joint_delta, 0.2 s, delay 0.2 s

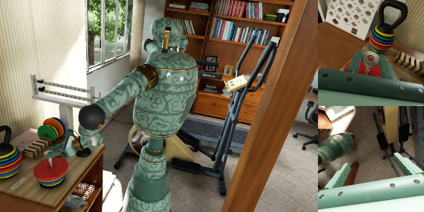R joints 102 25 72 114 34 121 -4, 84 -598 465, 0 0 -100, 0 -100 0, 110. L joints 30 78 -91 115 -5 -91 -20, 351 498 194, 78 52 -35, 55 -84 -2, 42. Torso joints 527. Base. Camera -352 1074 853, 29 -87 -41, -92 -37 12

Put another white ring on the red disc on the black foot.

L477445495423475507531490 B500500500
